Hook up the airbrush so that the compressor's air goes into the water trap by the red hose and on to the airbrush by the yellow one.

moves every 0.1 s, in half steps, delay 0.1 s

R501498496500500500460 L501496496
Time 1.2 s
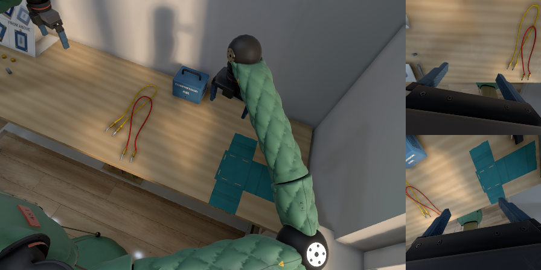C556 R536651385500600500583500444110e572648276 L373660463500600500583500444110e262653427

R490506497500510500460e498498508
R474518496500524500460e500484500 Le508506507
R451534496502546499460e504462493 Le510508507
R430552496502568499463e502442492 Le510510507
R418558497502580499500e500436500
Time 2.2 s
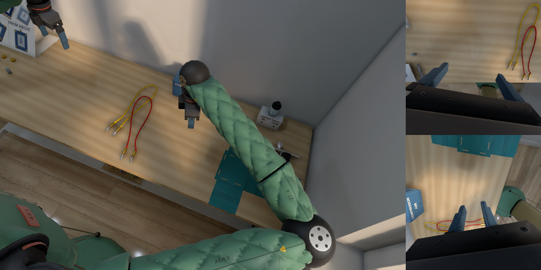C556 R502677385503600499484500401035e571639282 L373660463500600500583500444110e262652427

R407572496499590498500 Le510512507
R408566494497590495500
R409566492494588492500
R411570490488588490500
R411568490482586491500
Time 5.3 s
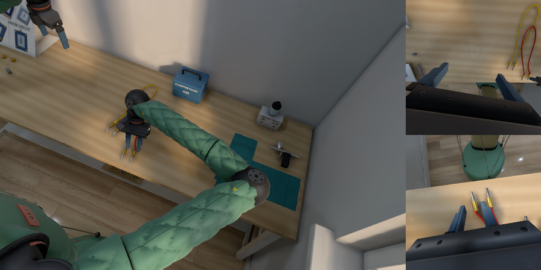C556 R451728382488590458404500527035e551668321 L373660463500600500583500444110e262653427

R500540500
R501524498500498500500
R499512496
hold
hold
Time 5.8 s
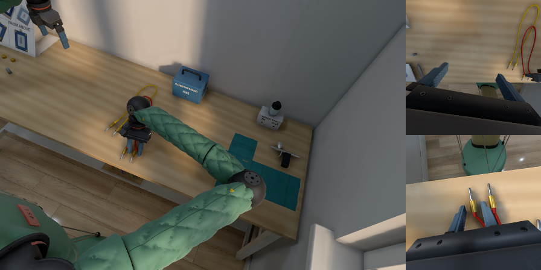C556 R451733382489590458403500526035e550671321 L373660463500600500583500444110e262653427

hold
hold
hold
R499502498500500500466
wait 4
R501502496
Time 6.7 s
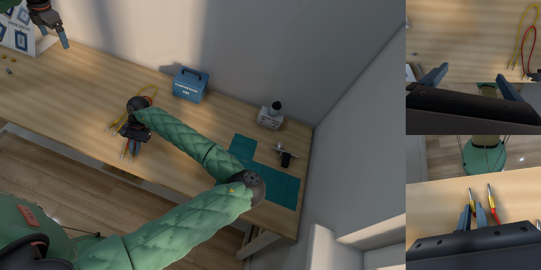C556 R451733382489590457403500526013e550671321 L373660463500600500583500444110e262653427

R502490499
R503470503
R508442517
R515416534
R523406549
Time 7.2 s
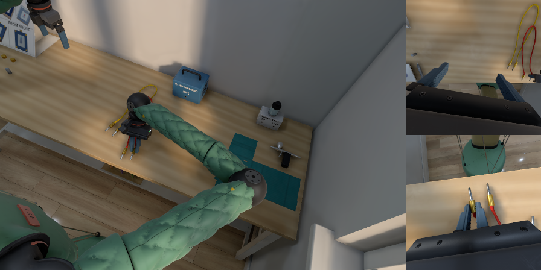C556 R453723386489590458403500526013e550666323 L373660463500600500583500444110e262653427

R530404561498498499500
R539418572498496501500
R546436584498492501500e475456543
R548456591498486499500e468418553
R548462598501484498500e456374564 Le507506504
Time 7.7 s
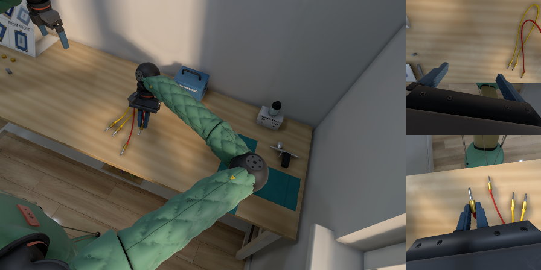C556 R464704408491589455402500520013e546649332 L373660463500600500583500444110e262654427

R550466600501482498500e446374561
R555466604500480500500e434400568 Le508504507
R557474596500470500500e429432563
R567476593500452500500e415428569
R569486577501434498500e417440563
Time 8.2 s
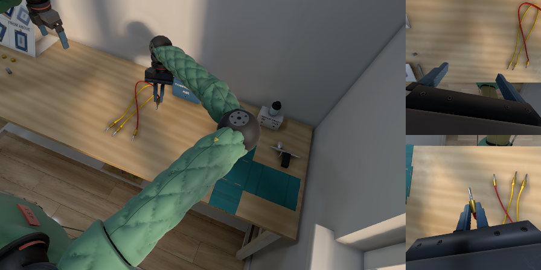C556 R477697432500588452400499499013e530622347 L373660463500600500583500444110e262653427

R563492556502420499500e439466545
R555502533502412499500
R547510516501410498500
R542514506501410498500
R538516499500410500500
